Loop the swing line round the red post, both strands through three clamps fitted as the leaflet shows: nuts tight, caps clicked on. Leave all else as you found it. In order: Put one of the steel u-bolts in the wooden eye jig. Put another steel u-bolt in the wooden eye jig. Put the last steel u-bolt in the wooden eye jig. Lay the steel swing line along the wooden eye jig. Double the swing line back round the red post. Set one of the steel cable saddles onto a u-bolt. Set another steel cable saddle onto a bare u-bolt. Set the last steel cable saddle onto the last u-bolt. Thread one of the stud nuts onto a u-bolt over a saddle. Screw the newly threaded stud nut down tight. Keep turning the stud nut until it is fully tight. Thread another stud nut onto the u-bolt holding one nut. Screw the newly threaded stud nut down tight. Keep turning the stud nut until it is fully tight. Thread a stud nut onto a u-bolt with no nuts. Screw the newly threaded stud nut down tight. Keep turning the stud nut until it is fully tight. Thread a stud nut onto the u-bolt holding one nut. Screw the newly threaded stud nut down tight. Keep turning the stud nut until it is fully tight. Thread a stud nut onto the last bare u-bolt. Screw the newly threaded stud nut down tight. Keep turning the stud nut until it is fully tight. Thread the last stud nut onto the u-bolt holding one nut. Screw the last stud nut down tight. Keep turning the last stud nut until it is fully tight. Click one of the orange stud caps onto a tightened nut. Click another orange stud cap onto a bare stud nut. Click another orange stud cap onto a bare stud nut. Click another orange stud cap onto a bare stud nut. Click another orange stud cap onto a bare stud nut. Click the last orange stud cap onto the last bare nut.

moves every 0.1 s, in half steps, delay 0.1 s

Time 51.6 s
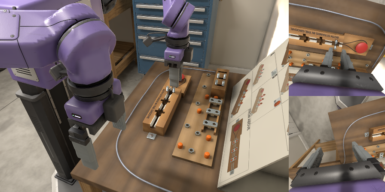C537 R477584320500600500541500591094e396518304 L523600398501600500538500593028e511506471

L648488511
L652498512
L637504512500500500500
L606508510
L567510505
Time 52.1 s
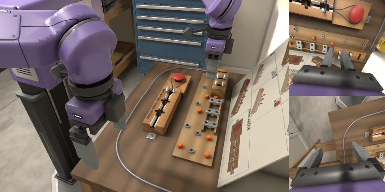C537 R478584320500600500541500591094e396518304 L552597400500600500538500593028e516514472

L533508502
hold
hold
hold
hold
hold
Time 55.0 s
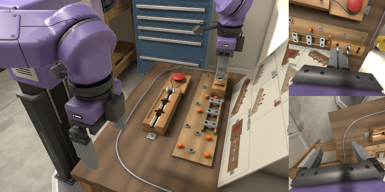C537 R478584320500600500541500591094e396518304 L557593401500600500537500593007e518517471

L405442469
L382468461e467456492
L366490454501502502500e469464485
L362498455e469466477
L364508455e467470469
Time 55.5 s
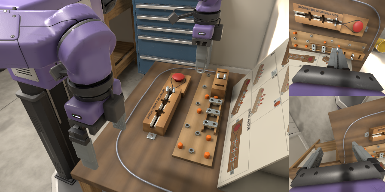C537 R478584320500600500541500591094e396518304 L533584392500600500538500593007e510505469

L371520457e468476463
L394548466e479492460
L423570475e494508460
L459578486
L482570494
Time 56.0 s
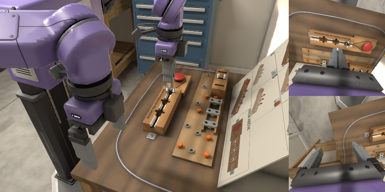C537 R477584320500600500541500591094e396518304 L513592385500600501538499593007e506503462

L496546499
hold
hold
hold
hold
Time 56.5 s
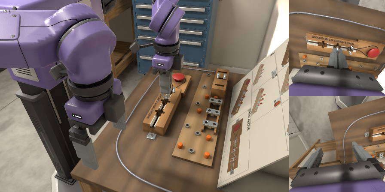C537 R478584320500600500541500591094e396518304 L512600385500600500538500593007e507506459

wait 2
L501510502
L499522502
L499534502
L500536500
L500536500
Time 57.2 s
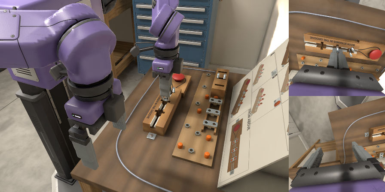C537 R478584320500600500541500591094e396518304 L512603385500600500538500593007e507506458

L500532500e508516492
hold
L500510500
hold
L500500500
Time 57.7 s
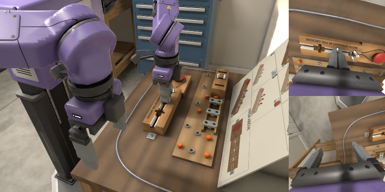C537 R478584320500600500541500591094e396518304 L512608385500600500538500593007e508509456

hold
hold
L500500500500500500517
hold
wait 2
L501488502
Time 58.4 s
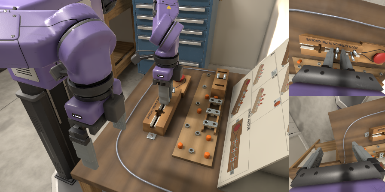C537 R478584320500600500541500591094e396518304 L512608385500600500538500593024e508509456

L501466502
L512440507500500500505
L531420515e497474542
L560424530e508484556
L593446546e521500563
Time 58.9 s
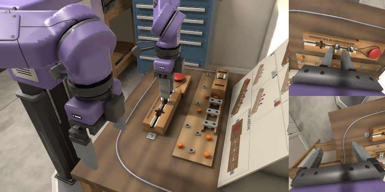C537 R477584320500600500541500591094e396518304 L514598386500600500538500593029e508505462

L617472558500500500500e528514561
L631490565e532524558
L633498566e532530552
L633500566e530534544
L633500565e528536536
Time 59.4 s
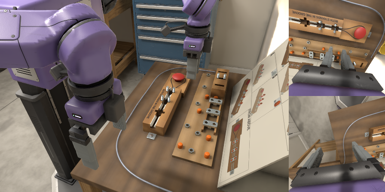C537 R478584320500600500541500591094e396518304 L539593399500600500538501593029e514510474

L629502566e526538528
L609512554
L576528538
L540534520
L517524508
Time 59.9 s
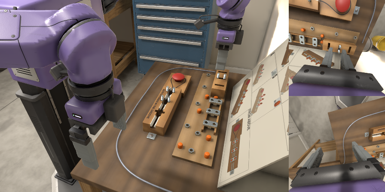C537 R478584320500600500541500591094e396518304 L561595410499600500538501593029e518516478

hold
hold
hold
hold
hold
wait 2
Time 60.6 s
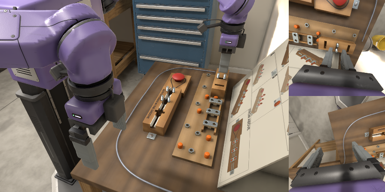C537 R478584320500600500541500591094e396518304 L563598411500600500538500593029e519518478

L496512501
L496526501500498500500
L497534503
L499534502
L499530502
L500526500
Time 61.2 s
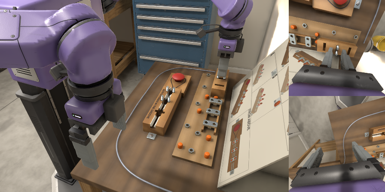C537 R478584320500600500541500591094e396518304 L563603411500600500537500593029e520520477

L500518500
hold
hold
hold
L500500500500500500471
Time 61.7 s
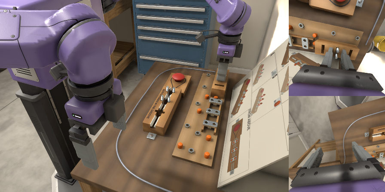C537 R478584320500600500541500591094e396518304 L563606411500600500537500593029e520520477

hold
hold
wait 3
L500476500e498494509
L498448501e492482510
L495414497e485468512
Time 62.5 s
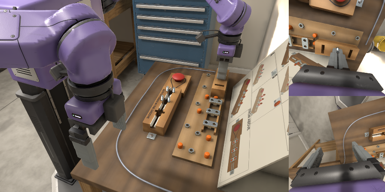C537 R478584320500600500541500591094e396518304 L563606411500600500537500593007e520520477

L486398493e479458508
L462400475e475454498
L435418455e471452485
L404450434e470458471
L384474421e469462459
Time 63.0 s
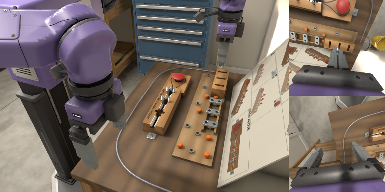C537 R478584320500600500541500591094e396518304 L556586407500600500537500593007e514510477

L374492415e470468450
L372498414e468472442
L370500414e467476436
L370502414e462480433
L372506414498502501500e460486428
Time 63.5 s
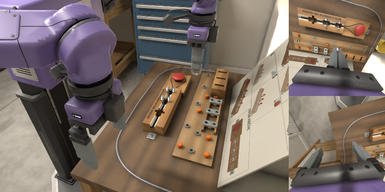C537 R478584320500600500541500591094e396518304 L532584390500600500537499593007e509505467

L377516418e462494425
L397542432e471506429
L425568449e484518438
L457580472e498528453
L480576489
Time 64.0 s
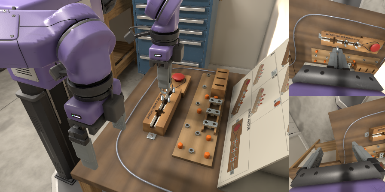C537 R477584320500600500541500591094e396518304 L508592373500600500538500593007e502506450

L495550497
hold
hold
hold
hold
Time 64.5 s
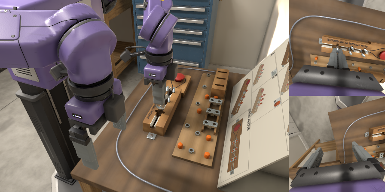C537 R478584320500600500541500591094e396518304 L506600372500600500538500593007e503508448

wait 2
L501512502
L501524502
L501534502
L502534499
L502534499
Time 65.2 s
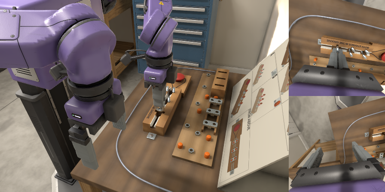C537 R477584320500600500541500591094e396518304 L506603372500600500538500593007e503509447

L500532500
L500522500
hold
hold
hold
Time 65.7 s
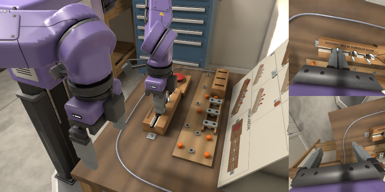C537 R478584320500600500541500591094e396518304 L506609372500600500538500593007e504511445

L500500500500500500517
hold
hold
hold
R504502514500494500460 L501486502
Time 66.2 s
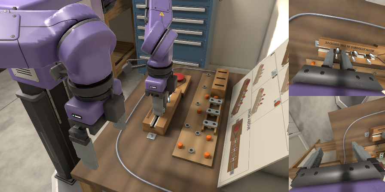C537 R478584320500600500541500591094e396518304 L506609372500600500538500593024e504511445

R509508535500486500460 L501462502e499486513
R518516568500472500460 L503432503500502500500e498476525
R524524601500458500468 L506406507500508500500e497468536
R531530628500448500500 L516400523500526500500e505468550
R535532642500442500500 L532410541500552500500e520480567
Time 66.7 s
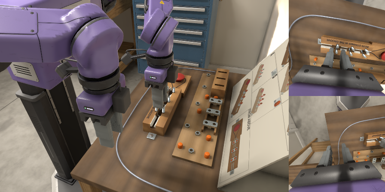C537 R480587329500600500529500596024e401515305 L507599372500600500539500592024e503508448

R538534647502440499500 L547436560500576500500e537498579
R539536649502438499500 L558466572502588499500e549518584
R539536649502438499500 L561486575502594499500
R537536648501438498500e622494555 L561498575502596499500
R537534648501438498500e621504561 L559500576501596502500
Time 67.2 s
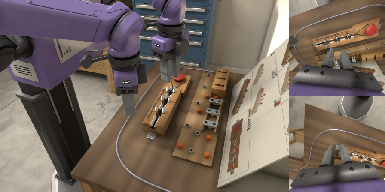C537 R488595362499600499481501598024e430509315 L517586386500600500583500556024e512509468

R537534648502438499500e622514570 L559500576500596500500
R539534649502438499500e618520579 L559500576502596499500
R539536649502438499500e612528587 L561500575502596499500
R537536649504438499500e605538592 L561500575502596499500
R537536648502438499500e596544599 L561500575500596500500
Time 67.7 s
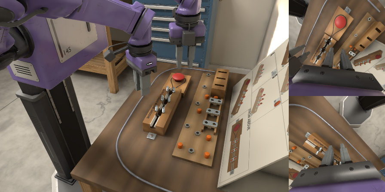C537 R495602393499600499441500580024e454513333 L530586402500600500599500488024e519519486

R537534648502440499500e587550603 L559500574500596500500
R536534644501440498500e575556606 L559502576502596499500
R532530630501448498500e560556596 L559502576502596499500
R527524603501456498500e542546580 L561500575500596500500
R518514570501470498500e527532555 L560498573500596500500
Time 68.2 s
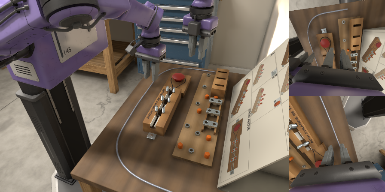C537 R502609423499600499413500549024e469524354 L542587418500600500568500426024e521529500

R512508536e511516528 L559500574500596500500
L559502574501598498500
L559506574499598498500
L558520572499594498500
L553546567500586500500
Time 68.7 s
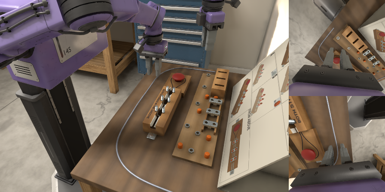C537 R504611429500600500408500540024e471526358 L555587434500600500503500400024e519537511

L541576553502568499500e495554528
L525600533502542499500
L512606513500520500500
L503596503
L500568500
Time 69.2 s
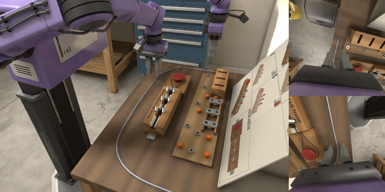C537 R504611429500600500408500540024e471526358 L562604443500600500466500406024e518547514

L498538501
hold
hold
hold
hold
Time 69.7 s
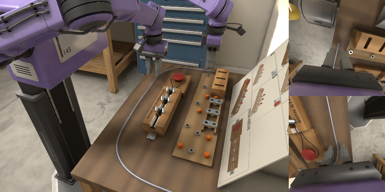C537 R504611429500600500408500540024e471526358 L561611443500600500466500406024e518549514

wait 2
R499516498 L496508501500502500500
R499534498 L492516500
R499544498 L488524501502504499500
R499542498 L488524501
R499526498 L492528500
R499514498 L496528501
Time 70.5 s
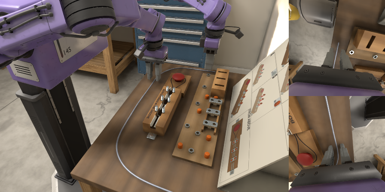C537 R504617429500600500408500540024e472529359 L560615443500600500464500407024e518550515

L498522501
hold
hold
hold
R498498501501500502476 L500500500500500500476
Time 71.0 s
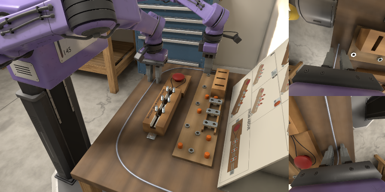C537 R504619429500600500408500540024e472529359 L559618443500600500464500407024e518551515

hold
L500500500
hold
hold
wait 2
R500490500 L500490500
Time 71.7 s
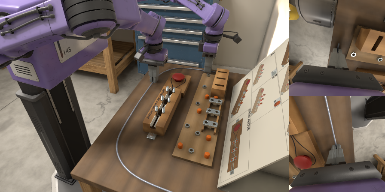C537 R504618429499600500408500540004e472529359 L559618443500600500464500407004e518551515

R499478498 L498478499
R494458485e488478476 L494456491500496500500e499490502
R487440466e479464458 L485440483500488500500e501484498
R477428438e468456432 L473428468500478500500
R469428413e454452413 L461428454500468500500
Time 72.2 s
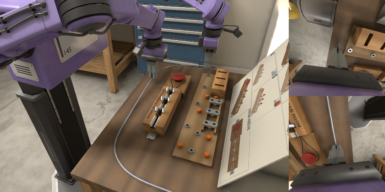C537 R502609424500600500408500540004e469524353 L558609441500600500469500405004e518548515

R463440392e444460397 L452440444500460500500
R460456380500498500500e434470391 L447456441500452500500
R461474376e430482392 L446474442500450500500
R464490377e428494399 L444488444500448500500
R469498382e430504407 L445496448500448500500
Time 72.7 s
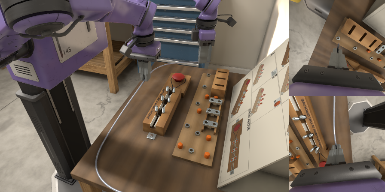C537 R496601403501600501408500539004e459518335 L548601430501600500498500400004e520543510

R472502385e428510415 L448500452501448502500
R477500390e428514424 L449500455499448502500
R481502395e428516432 L452500459498448501500
R486500400e433518441 L453500463500448500500
R490502406e437520448 L454500467500450500500
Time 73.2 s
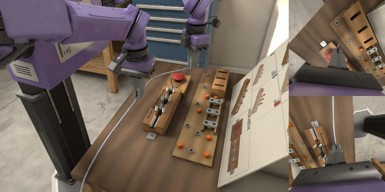C537 R491600377500600501408500539004e441521314 L536600419500600500539500408004e522538502

R495500410498498501500e441520457 L456500468500450500500
R501502415e447520464 L459500471500448500500
R504500420e453518471 L460500473500448500500
R510500427e460518475 L463500477500448500500
R513500432 L465500478498448501500
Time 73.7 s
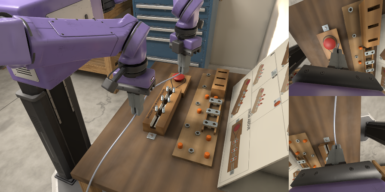C537 R491600359500600500408500538004e430525305 L528600413500600500571500429004e523533495

R517500438 L468500481498450501500
R519500445 L471500485499452502500
R521500453500498500500 L476498488501458502500
R518500464 L483500492500466500500
R514500476 L488498495500476500500
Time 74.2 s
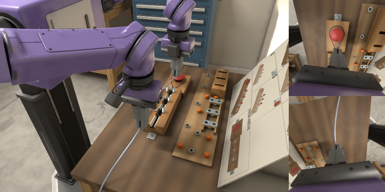C537 R495601349500600500407500538004e426527303 L522600410500600500589500454004e522529492

R506500484
R502500491 L498500501500494500500
R498500494
L501500502
hold
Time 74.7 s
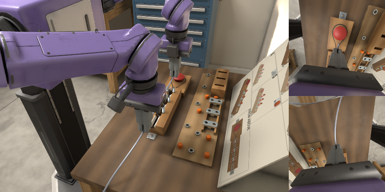C537 R496601346500600501407500538004e426528303 L521600409500600499593500462004e522527491

R499500496
hold
hold
hold
hold
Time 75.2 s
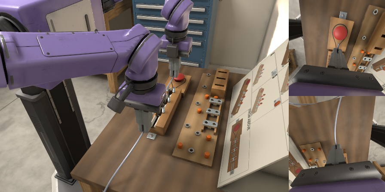C537 R496601346500600501407500538004e426528303 L521600409500600499593500462004e522527491

hold
hold
hold
R499510496 L503510503
R499520496 L503520503e506514498
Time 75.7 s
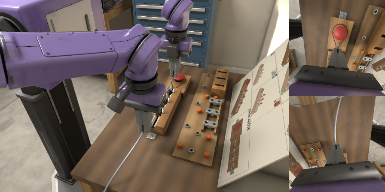C537 R496601346500600501407500538004e426528303 L521601409500600499593500462004e522527491

R499534498 L503532503e507520496
R499540498 L503538503e507522496
R499542498 L503540503
R498538499 L501536504
R497532497 L501532504
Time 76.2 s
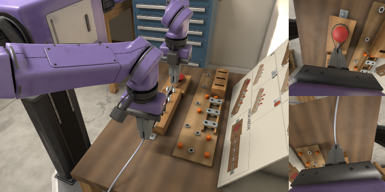C537 R496608346500600501407500538004e427530303 L521607409500600499593500462004e523531490

R497528497e505518497 L501528504
R499524498 L501524504
R499520498 L501520504
R499514498 L503516503
R498510499 L502512506
